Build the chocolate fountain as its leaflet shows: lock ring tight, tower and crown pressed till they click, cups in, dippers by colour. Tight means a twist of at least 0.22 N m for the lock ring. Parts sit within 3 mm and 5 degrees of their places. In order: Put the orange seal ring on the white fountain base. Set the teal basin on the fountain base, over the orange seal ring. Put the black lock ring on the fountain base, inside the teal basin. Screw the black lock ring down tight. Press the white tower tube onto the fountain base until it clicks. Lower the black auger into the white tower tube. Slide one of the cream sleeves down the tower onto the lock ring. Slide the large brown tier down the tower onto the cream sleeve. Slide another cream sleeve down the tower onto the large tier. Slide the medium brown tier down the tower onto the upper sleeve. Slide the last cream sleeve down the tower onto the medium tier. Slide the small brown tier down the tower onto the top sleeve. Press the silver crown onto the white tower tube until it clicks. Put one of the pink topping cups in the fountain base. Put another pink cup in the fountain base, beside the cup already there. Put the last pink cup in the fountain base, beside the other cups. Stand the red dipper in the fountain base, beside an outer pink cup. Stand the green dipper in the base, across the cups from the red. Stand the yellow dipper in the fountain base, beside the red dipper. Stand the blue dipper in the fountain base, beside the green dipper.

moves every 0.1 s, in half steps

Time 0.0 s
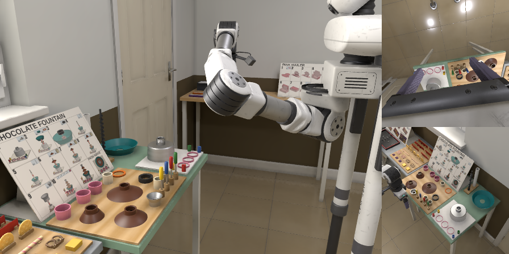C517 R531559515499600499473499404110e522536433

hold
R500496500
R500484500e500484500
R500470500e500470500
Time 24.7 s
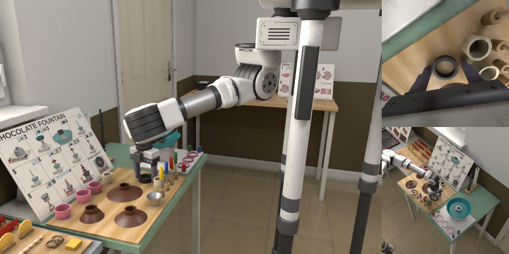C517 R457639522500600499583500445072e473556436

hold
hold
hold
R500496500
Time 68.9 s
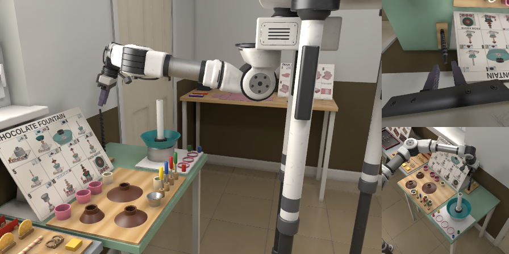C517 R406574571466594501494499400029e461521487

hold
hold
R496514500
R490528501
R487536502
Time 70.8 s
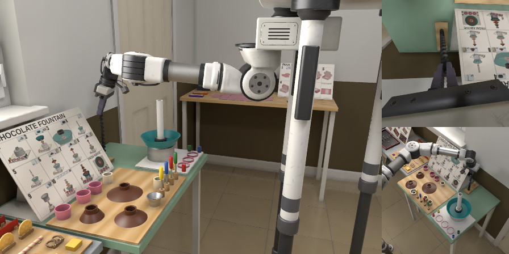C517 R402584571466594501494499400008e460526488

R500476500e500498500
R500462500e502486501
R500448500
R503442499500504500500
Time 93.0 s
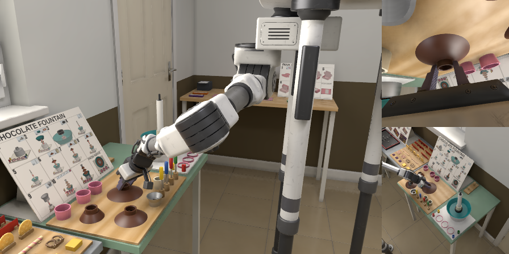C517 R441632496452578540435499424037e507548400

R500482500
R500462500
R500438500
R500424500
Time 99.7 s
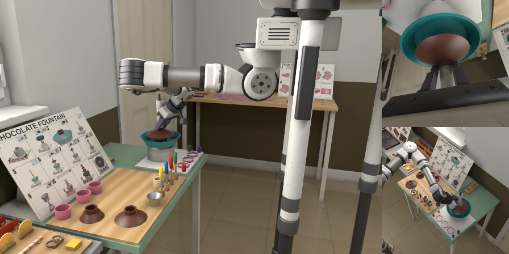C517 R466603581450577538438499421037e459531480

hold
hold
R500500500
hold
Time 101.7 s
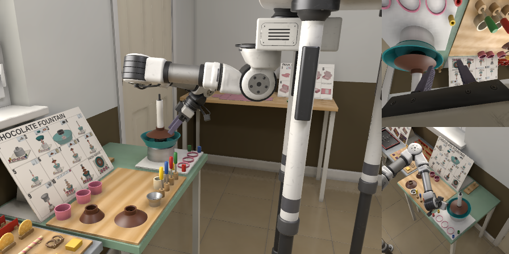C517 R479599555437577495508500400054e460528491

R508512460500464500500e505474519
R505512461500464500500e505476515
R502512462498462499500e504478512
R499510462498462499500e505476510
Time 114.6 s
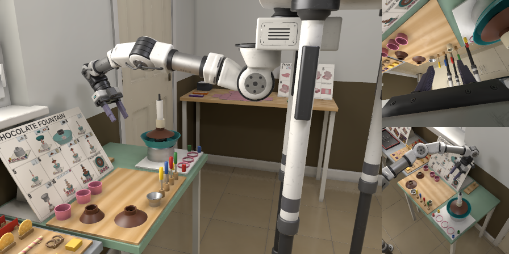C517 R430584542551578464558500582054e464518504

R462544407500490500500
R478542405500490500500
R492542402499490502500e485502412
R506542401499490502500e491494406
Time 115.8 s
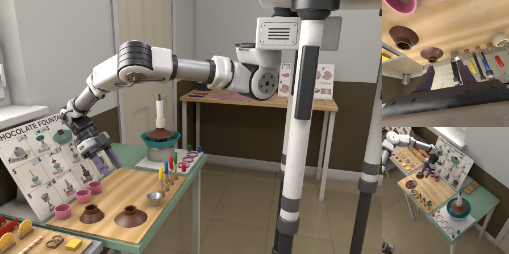C517 R439612479557578475540501592054e467520447

R536542412500490500500e528514430
R537542422500492500500e530526431
R536540436500494500500e530528439
R529534456500494500500
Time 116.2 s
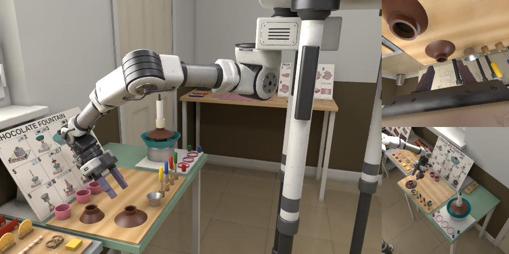C517 R447621461559578478534501594054e473524432

R521526477
R511514490
hold
hold
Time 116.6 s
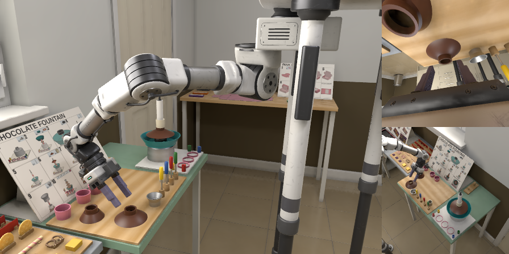C517 R450625458559578479532501595054e475526429

R502500501
R508508498
R513518494
R518524494e506524487
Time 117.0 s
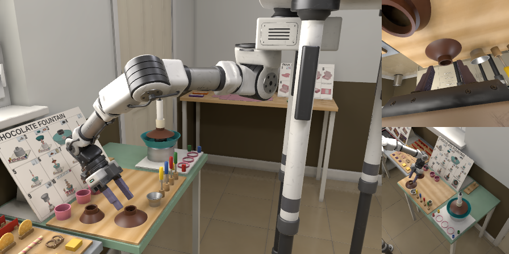C517 R452627457559578479532501595054e475527428

R519524495e510534480
R518522494e510524483
R512518496500498500500e504514493
R505508499e502508497
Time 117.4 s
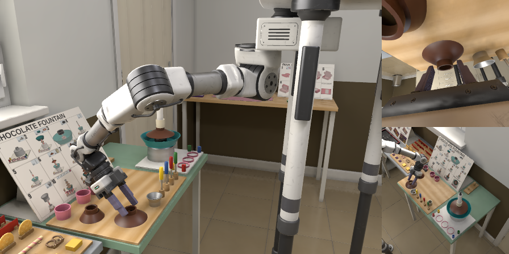C517 R455631457560578479532501595054e477532425

R503502499
hold
R500500500500500500470
R500500500
hold
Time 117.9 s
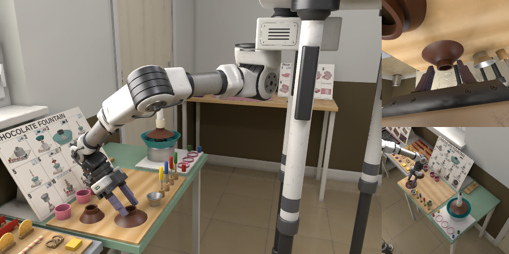C517 R455632457560578479532501595054e477532425

hold
hold
hold
R500496500
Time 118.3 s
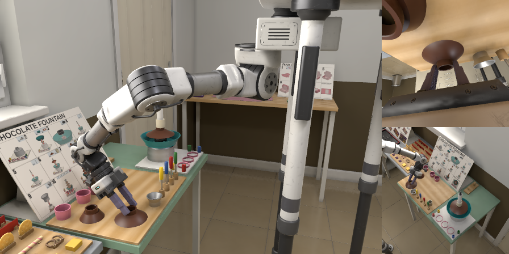C517 R455632456560578479532501595037e477532425

R501482503
R500464507500498500500
R502444520500494500500
R504434533501490498500
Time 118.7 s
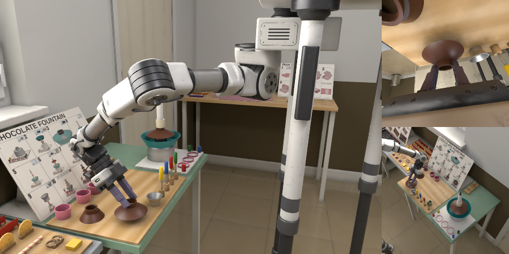C517 R455624459560578481530501596037e478527424

R504444533500490500500
R504464528498494499500
R501484517
R501496505501498498500
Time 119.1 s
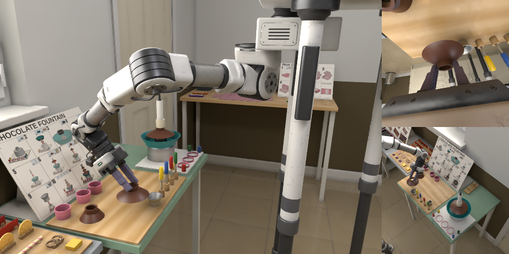C517 R456616465561578483525501597037e478522425

hold
hold
R500484507500498500500
R500466519500496500500
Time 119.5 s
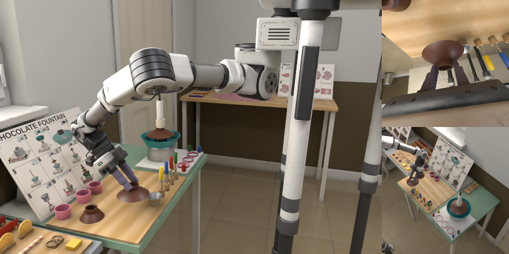C517 R456615465561577485524501597037e479522424

R504448540500492500500
R508438563500488500500
R509438582500488500500
R510440592501486498500
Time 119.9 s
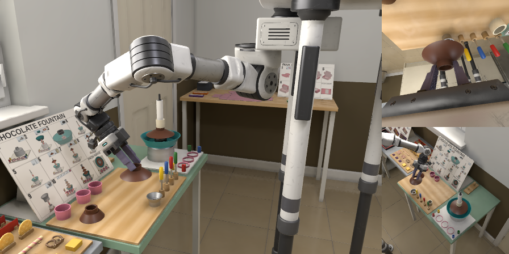C517 R457604475562578488517501598037e478515428

R510442595501486498500
R510444595500486500500
R511444598500486500500
R511444598501486498500
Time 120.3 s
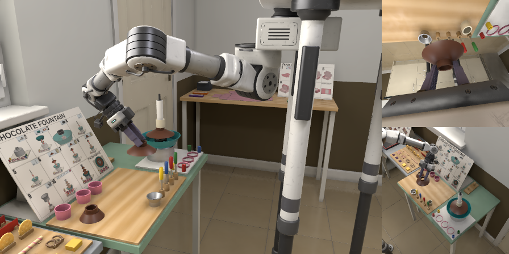C517 R460590499562578496506501600037e474510436

R510444595501486498500
R509444597500486500500
R509444597500486500500e481502540
R510444595500488500500e481508540
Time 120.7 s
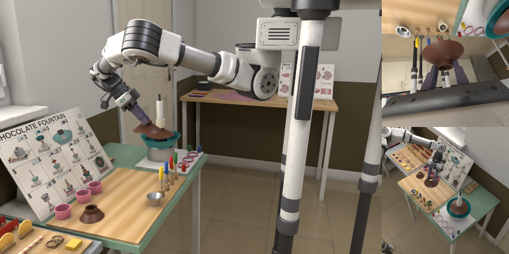C517 R462577521562578502496501600037e471507445

R510446595501488498500
R511446598500486500500e483498551
R509444597500486500500e483504551
R510444595502486501500e486498555
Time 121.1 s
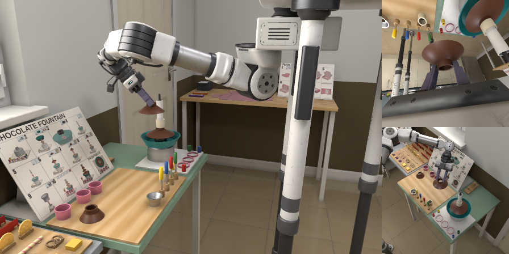C517 R464565542562578508486501599037e467507457

R510446595502486501500e491486562
R509446597500486500500e494484569
R511448598501486498500e490504567
R509456597501486498500e491510565
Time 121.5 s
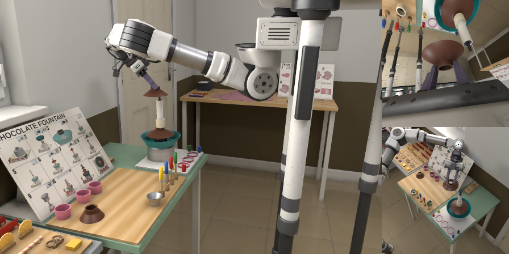C517 R466553563561578515476501597037e465506471

R509482590500484500500e496506561
R508506580502482501500
R505524550502486501500
R499530521500492500500
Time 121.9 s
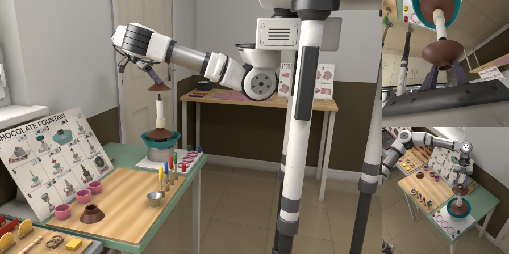C517 R467552579559578521466500594037e464507482

R498520503
R500508500
hold
hold
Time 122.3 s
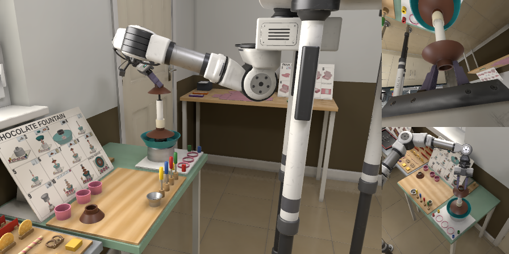C517 R467556580558578522464501593037e463508482

R498514499
R499528497502500501500
R501538498
R500540500
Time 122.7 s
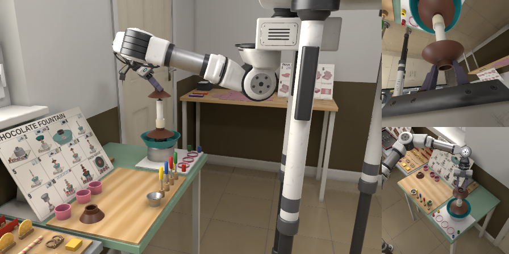C517 R467561580558578523464500593037e463511481

R500538500
R500534500
R500524500
R500518500
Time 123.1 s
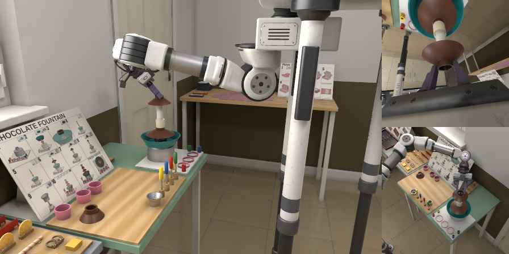C517 R467568580558578523464500593037e462514481

R500518500
R500522500
R500536500
R500552500
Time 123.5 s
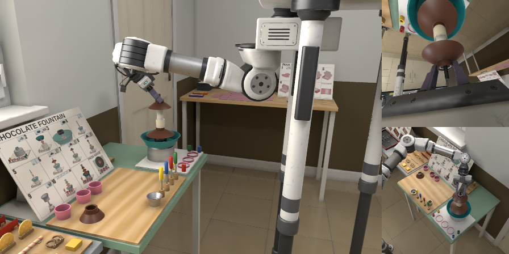C517 R467574580558578523464500593037e461517481

R500562500
R500562500
R498552499
R498540499
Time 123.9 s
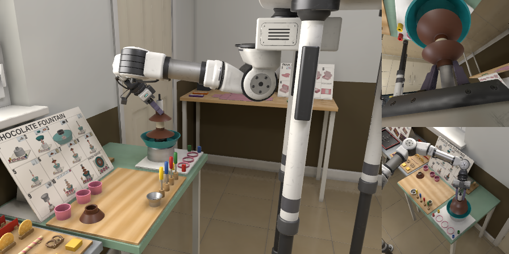C517 R467587580558578523464500593037e460524482

R500528500
R500516500
R500506500
hold
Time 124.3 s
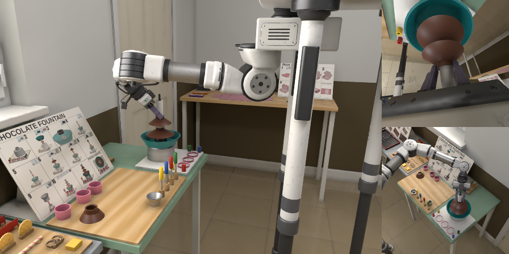C517 R467591580558578523464500593037e460526482

hold
R500502500500500500514
R500502500500500500512
hold
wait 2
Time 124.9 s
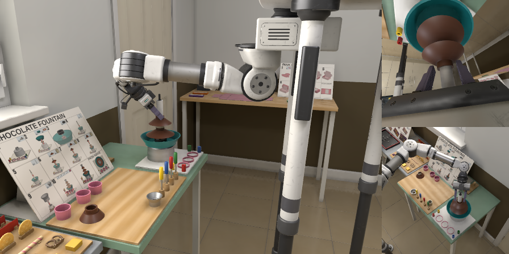C517 R467591580558578523464500593049e460526482

hold
R495492497
R485480493
R476470486
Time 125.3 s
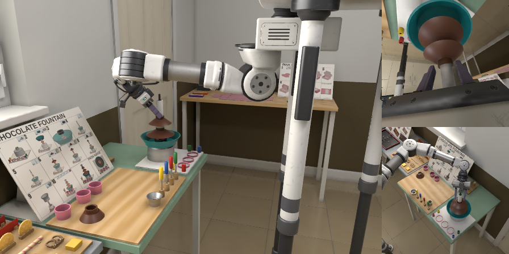C517 R465588579558578523464500593049e460525482

R469466474500502500500
R472484453498506499505
R488518427498512499500
R500544411500514500500
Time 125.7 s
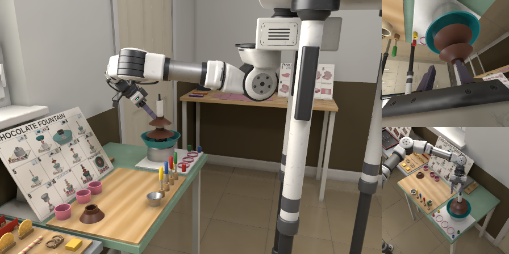C517 R461588566559578519469500595053e460524475

R505554407500512500500
R506556408500512500500
R506558408500512500500
R506558408500512500500
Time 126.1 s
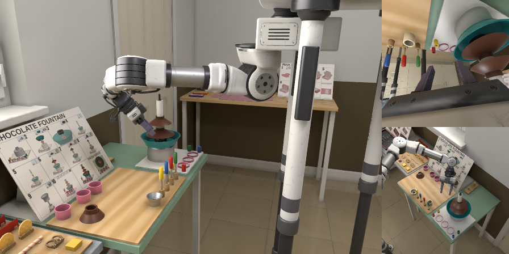C517 R462600546561578514478500598054e461528461

R505558410500512500500
R508558414497512501500
R511560420497512501500
R513562431500512500500
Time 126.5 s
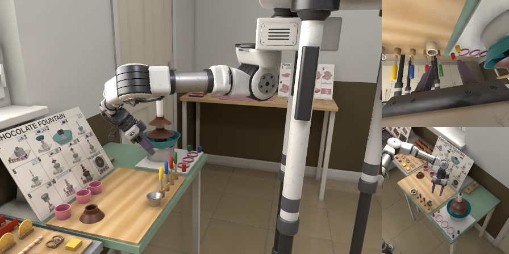C517 R464613528562578508487501599054e464532449

R516564442500512500500
R518558459500510500500
R515544479
R511526493500504500500
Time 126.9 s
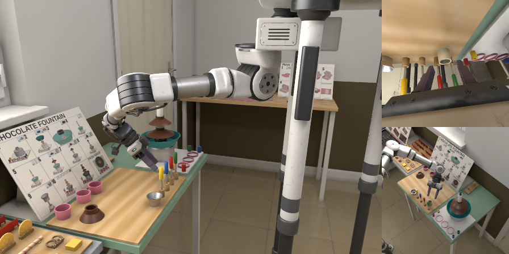C517 R468624520563578505492500600054e466538445

R505510499499502502500
R500502500
hold
hold
R508510502
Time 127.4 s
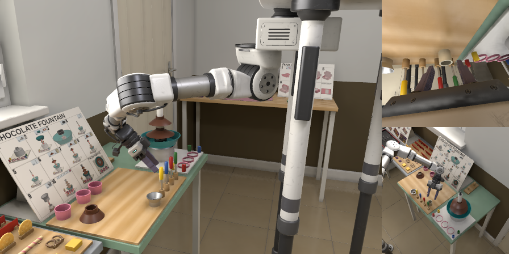C517 R468625520562578504493501600054e466538445

R517522503
R524530503
R525530501
R522526502
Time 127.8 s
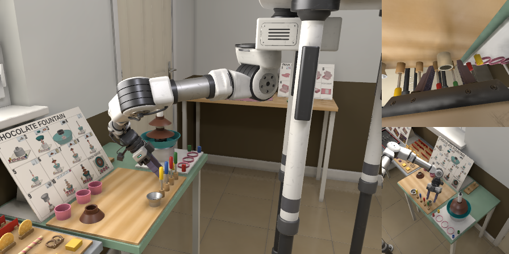C517 R473631520562578504493501600054e466541445

R516520500
R509512501
hold
hold
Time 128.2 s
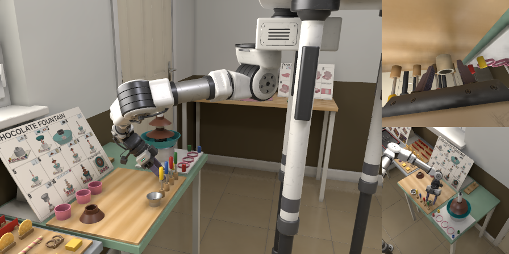C517 R475634521562578504493501600054e466543445

R500500500500500500470
hold
hold
hold
hold
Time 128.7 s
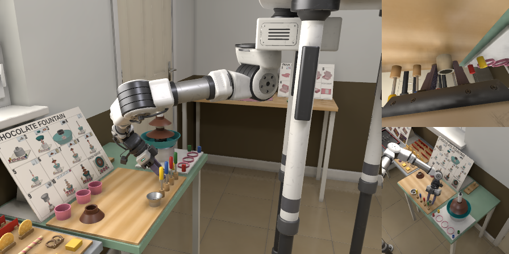C517 R475634521562578504493501600036e466543445

hold
R500496500
R499482502
R498464503
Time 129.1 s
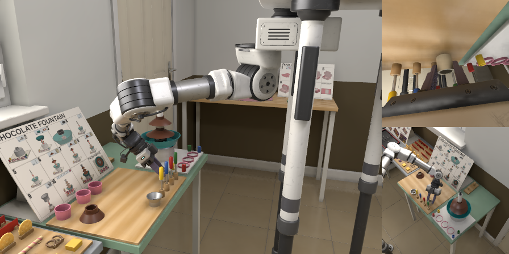C517 R475631521562578504493500600036e466542445

R498442511500498500500
R498430520
R497440521499498497500
R499458518499498497500
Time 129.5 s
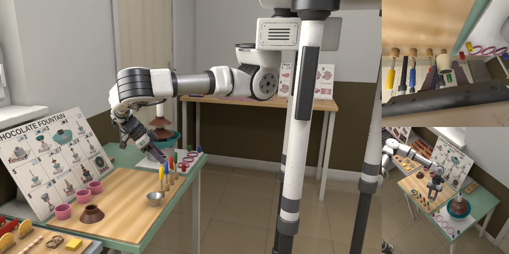C517 R474618525562578504492501600036e466534445

R499480509
hold
hold
hold
R498486511
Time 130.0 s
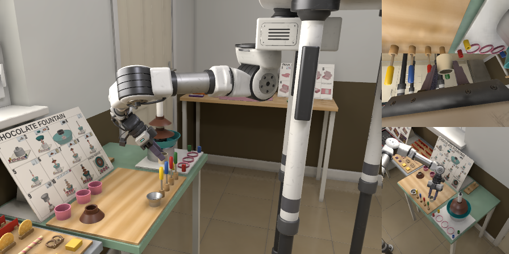C517 R474617525562578505491501600036e466533446

R497468524500498500500
R494446541
R493430554500498500500
R493420561500496500500
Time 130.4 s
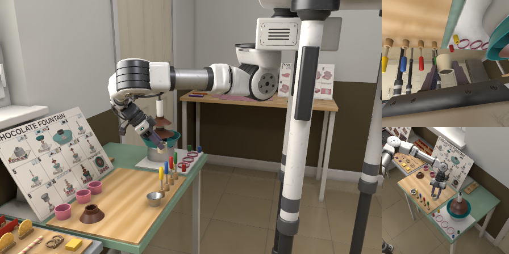C517 R473606534562578505490501600036e464528451

R492414563
R491412565500496500500
R491412565
R491412565500496500500
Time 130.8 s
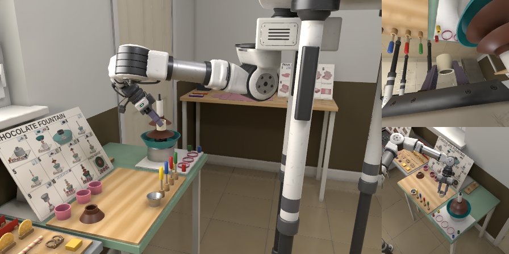C517 R471589546561579507487501599036e463520460

R492414568
R492414568501496498500
R491414565
R491414565500496500500
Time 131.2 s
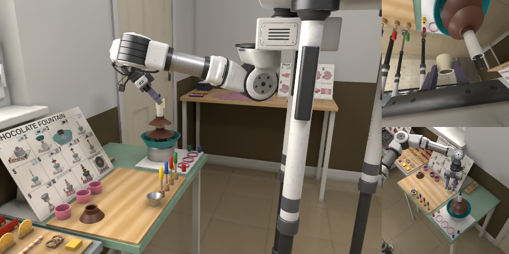C517 R469568562562578509485501599036e462513472

R492418568502496501500
R491438569502496501500
R490464567500494500500
R495500544
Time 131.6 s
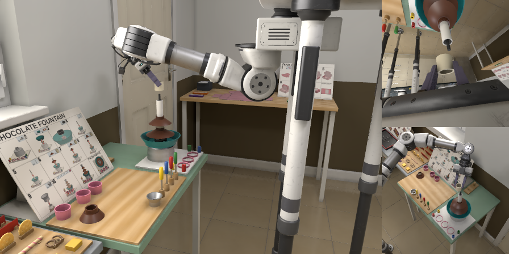C517 R467554577561578511481500598036e464508486

R499522518
R498520503
hold
hold
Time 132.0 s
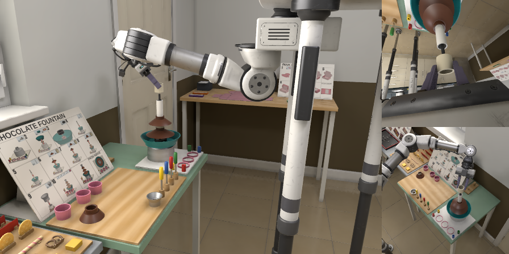C517 R467557580561578512481500598036e463510489

hold
R500514500
R502526501
R502534501500498500500
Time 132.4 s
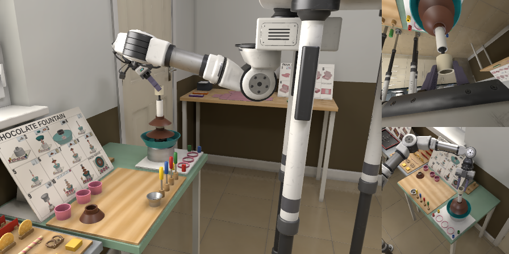C517 R467560580561578512481500598036e463511488

R501534498
R500528500
R500518500
R500514500
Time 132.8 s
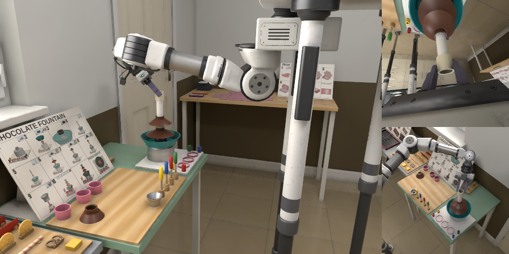C517 R467566580561579512480500598036e462514488

R500516500
R500528500
R500540500
R500550500
